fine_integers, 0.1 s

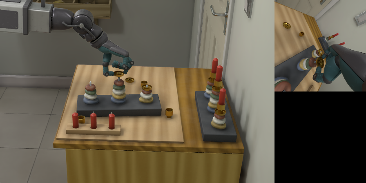R 691 -61 949, 6 -27 -96, 97 23 -1, 12, tips 17 26 104, 17 75 105, 7 33 75, -8 29 68, -17 31 60. Base. Camera 572 -1483 1667, 11 87 -48, 99 -12 3
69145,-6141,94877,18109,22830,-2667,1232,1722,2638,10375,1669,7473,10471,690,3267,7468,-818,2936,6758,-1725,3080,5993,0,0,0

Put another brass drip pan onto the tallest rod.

69179,-5700,94446,18104,22859,-2612,1112,1722,2736,10376,1669,7371,10470,688,3300,7506,-818,2937,6766,-1626,3081,6201,-10,8,1
